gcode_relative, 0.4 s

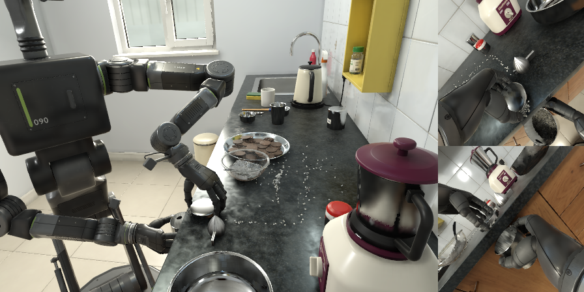R 363 220 854, 3 100 -9, 100 -3 0, 68, tips 15 6 124, 21 88 126, 4 89 125, -12 89 121, -28 89 109. L 413 265 925, 2 1 -100, -87 -49 -2, 72, tips 14 -2 124, 22 -89 125, 4 -89 125, -13 -82 121, -28 -84 109. Camera 980 -40 1410, -76 50 -42, 57 82 -6

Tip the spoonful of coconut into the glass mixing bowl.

T1 G91 G1 X0.0 Y0.0 Z0.0 A0.0 B0.0 C0.0 S53.6
T2 G91 G1 X-14.2 Y-13.9 Z-0.1 A0.0 B0.0 C0.0 S57.0
